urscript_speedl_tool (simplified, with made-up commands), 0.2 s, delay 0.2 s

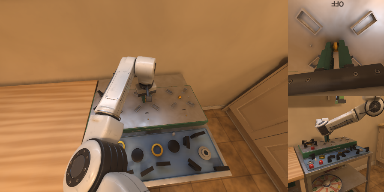R 10 463 313, 0 100 0, -95 0 -31, 17. Base. Head 10 54. Camera 1328, 0 81 59, 100 0 0

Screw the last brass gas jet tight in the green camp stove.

speedl(in_tool([0.000, 0.003, 0.000, 0.00, 0.00, 0.01]), a=5)
rq_move(169)
set_base([0.000, 0.000, 0.00])
set_head([0.00, 0.00])
